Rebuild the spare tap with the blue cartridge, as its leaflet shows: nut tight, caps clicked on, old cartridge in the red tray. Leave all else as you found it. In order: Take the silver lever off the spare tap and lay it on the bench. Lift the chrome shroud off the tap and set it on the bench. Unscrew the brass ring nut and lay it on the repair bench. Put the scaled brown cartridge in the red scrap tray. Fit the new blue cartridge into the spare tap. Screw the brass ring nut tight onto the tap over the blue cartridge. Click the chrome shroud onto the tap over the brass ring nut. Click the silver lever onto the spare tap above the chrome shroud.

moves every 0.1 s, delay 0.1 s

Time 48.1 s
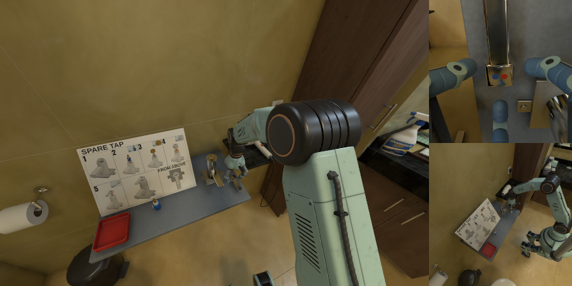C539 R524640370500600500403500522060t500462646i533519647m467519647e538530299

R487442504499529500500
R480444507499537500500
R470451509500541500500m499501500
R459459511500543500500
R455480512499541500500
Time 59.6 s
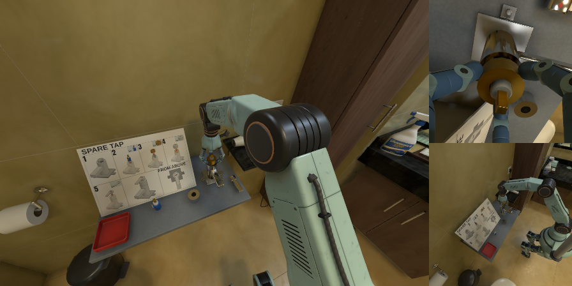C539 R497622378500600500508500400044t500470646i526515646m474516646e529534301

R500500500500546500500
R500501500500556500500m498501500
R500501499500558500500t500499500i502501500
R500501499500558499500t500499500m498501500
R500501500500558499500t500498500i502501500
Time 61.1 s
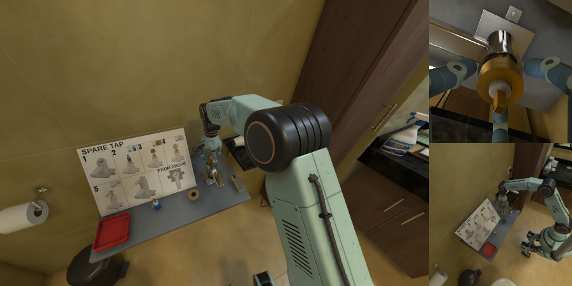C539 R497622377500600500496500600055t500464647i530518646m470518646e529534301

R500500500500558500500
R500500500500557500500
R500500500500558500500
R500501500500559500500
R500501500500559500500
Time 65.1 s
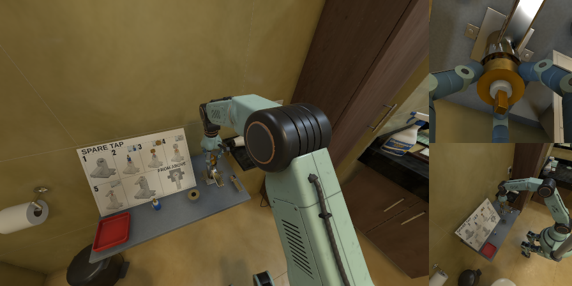C539 R497622377500600500412500452039t500473645i524514646m476514645e529534301

R500498500500442500500
R500497500500442500500
R500496500500441500500
R500496500500445500500
R500496500500466501500
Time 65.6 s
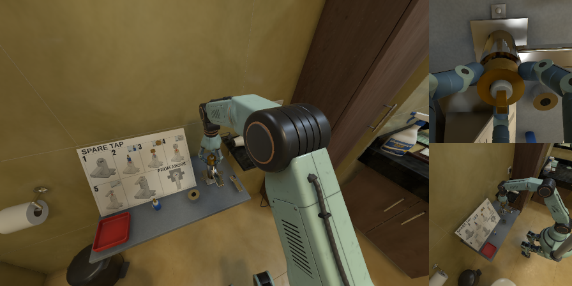C539 R497622377500600500500500400039t500473645i524514646m476514645e529534301

R500496500500488501500
hold
hold
Rt500523490i472481483m528484484
Rt500508497i490493496m510494496
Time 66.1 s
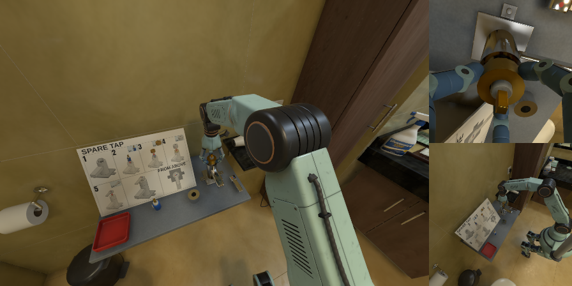C539 R497622377500600500511500401040t500473645i524514646m476514645e529534301

R500496500500501500500t500499500i501500500m499500500
R500497500500505500500t500497500i502501500m497501500
R501498500500524499500t500495500i503502500m496502500
R501500499500546499500
R500502499500556500500t500498500
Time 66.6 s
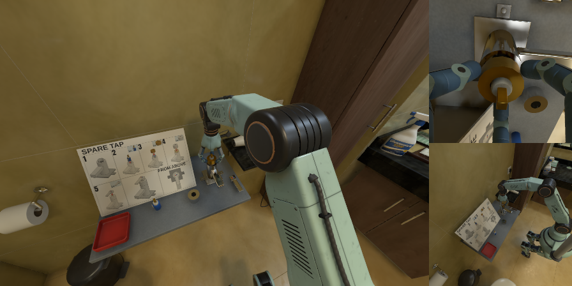C539 R497621378500600500474500403049t500467646i528516646m472517646e529534301

R500501500500558500500t500499500i502501500m498501500
R500501500500558500500t500499500
R500501500500558499500t500498500i502501500m498501500
R500501500499558499500
R500500500500558500500t500499501
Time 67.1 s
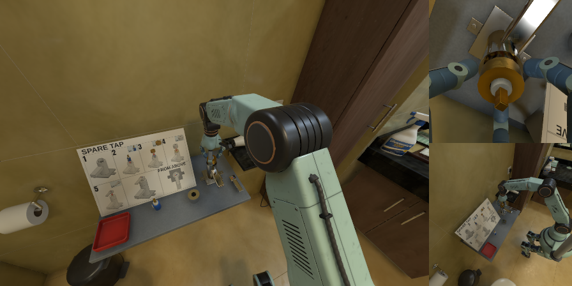C539 R497622378500600500402500478054t500465646i530518646m470518646e529534301

R500500500500558500500t500499501
R500500500500558500500
R500501500500558500500
R500501500500558500500
R500500500500559500500
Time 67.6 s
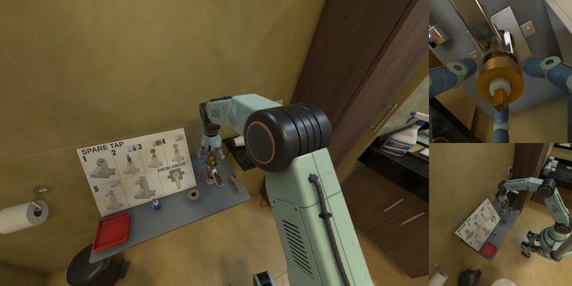C539 R497622377500600500436500576055t500464647i530518646m470518646e529534301

R500500500500559500500
R500500500500558500500
R500500500500557500500
R500500500500557500500
R500500500500558500500
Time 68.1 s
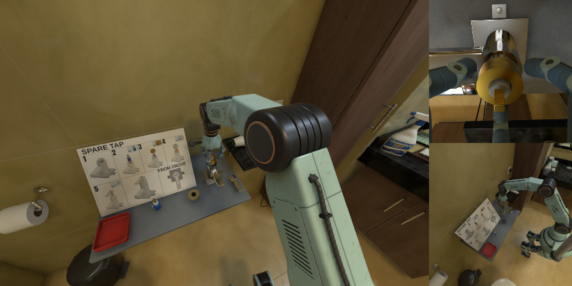C539 R497622378500600500539500592055t500464647i530518646m470518646e529534301

R500500500500558500500
R500501500500557500500
R500501500500557500500
R500500500499558499500
R500500500499558499500
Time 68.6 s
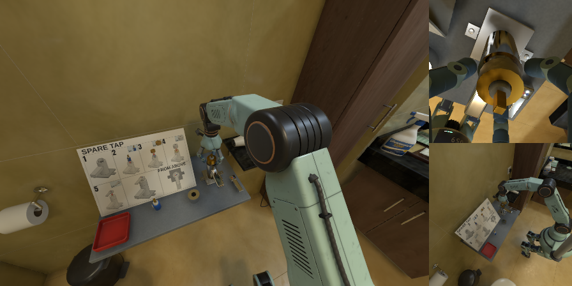C539 R497622378500600500600500507055t500464647i531518646m470518646e529534301

R500500500500557500500
R500500500501558500500
R500500500500554499500t500505500i496497500m503497500
R500501500500534499500
R500501500500511500500t500505500m503498500
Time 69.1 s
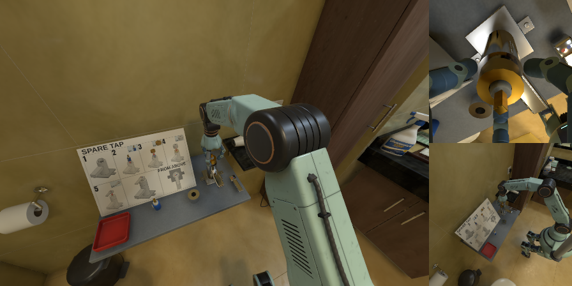C539 R497622378500600500565500424049t500468647i528516646m471516646e529534301

Rt500505500i496498500m504498500
R500499500500500500500t500504500i496498500
Rt500501500m504498500
Rt500508497i491495497m509495497
Rt500521491i476486487m524486488
